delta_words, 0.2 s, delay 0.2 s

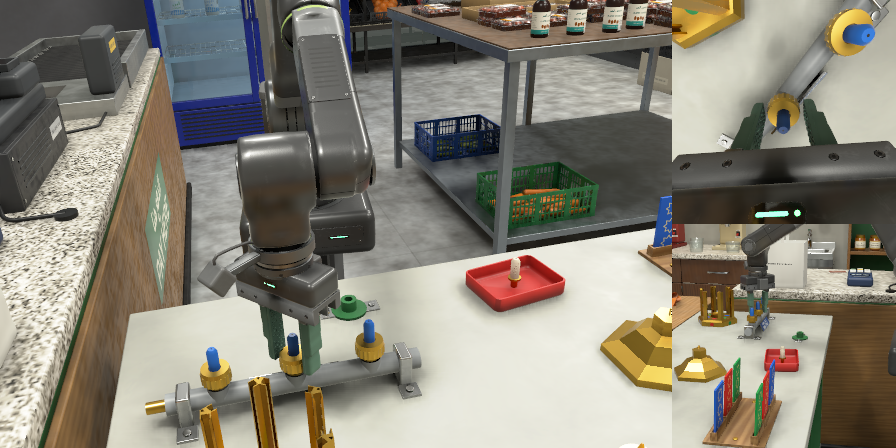R -74 431 549, 0 100 0, -80 0 60, 41. Camera 495, -3 44 90, 100 6 0

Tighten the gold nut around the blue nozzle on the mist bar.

R right 0 ccw 25 close 19
